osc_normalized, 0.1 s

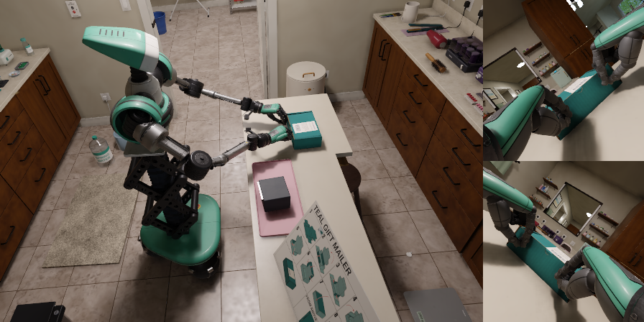R 660 -29 925, 60 27 -75, 69 30 66, 0, tips 15 42 122, 24 48 125, 6 49 125, -10 41 61, -22 41 55. L 657 102 924, 62 -22 -76, -71 26 -65, 0, tips 15 -41 124, 24 -50 125, 7 -50 125, -10 -41 61, -21 -40 55. Base. Camera 449 -1315 2007, -2 73 -68, 100 -5 -8

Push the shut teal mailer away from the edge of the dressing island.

[0.036, 0.000, 0.000, 0.000, 0.000, 0.000, 1.00, 0.000, 0.000, 0.000, 0.000, 0.000, 0.000, 0.000, 0.000, 0.000, 0.000, 0.000, 0.000, 0.000, 0.000, 0.000, 0.040, 0.002, -0.001, 0.000, 0.000, 0.000, 1.00, 0.000, 0.000, 0.000, 0.000, 0.000, 0.000, 0.000, 0.000, 0.000, 0.000, 0.000, 0.000, 0.000, 0.000, 0.000, 0.000, 0.000, 0.000]
